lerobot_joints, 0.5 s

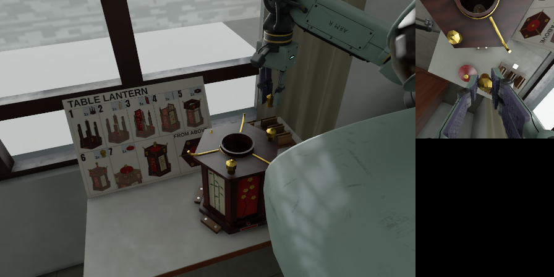R joints 65 113 -61 101 -60 111 -71, 636 -60 279, 0 0 -100, 88 47 0, 22. Torso joints 604. Base. Camera 62 263 653, 76 -19 -62, -28 -96 -4
{"j1.pos": 65.2, "j2.pos": 113.0, "j3.pos": -61.3, "j4.pos": 101.0, "j5.pos": -60.0, "j6.pos": 110.9, "j7.pos": -70.6, "grip.pos": 18, "t1.pos": 604.0, "forward.pos": 0.0, "left.pos": 0.0, "turn_left.pos": 0.0}

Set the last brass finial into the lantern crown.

{"j1.pos": 55.4, "j2.pos": 113.3, "j3.pos": -60.9, "j4.pos": 99.7, "j5.pos": -60.1, "j6.pos": 112.0, "j7.pos": -100.6, "grip.pos": 15, "t1.pos": 603.4, "forward.pos": 0.0, "left.pos": 0.1, "turn_left.pos": 0.0}
